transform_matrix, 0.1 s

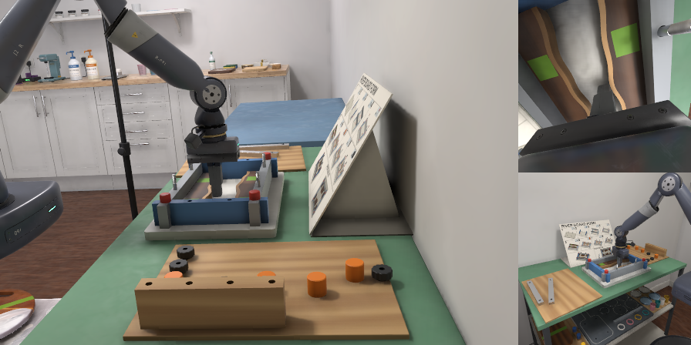R 508 210 41, 0 0 -100, -100 -2 0, 0. Base. Camera 736 -790 379, -12 95 -28, 99 11 -7
matrix: 0.017 -1.000 -0.002 0.508 -1.000 -0.017 -0.002 0.210 0.002 0.002 -1.000 0.041; gripper: 0.000
base: 0.000 0.000 0.000

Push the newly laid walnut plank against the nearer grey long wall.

matrix: 0.017 -1.000 -0.002 0.510 -1.000 -0.017 -0.001 0.210 0.001 0.002 -1.000 0.049
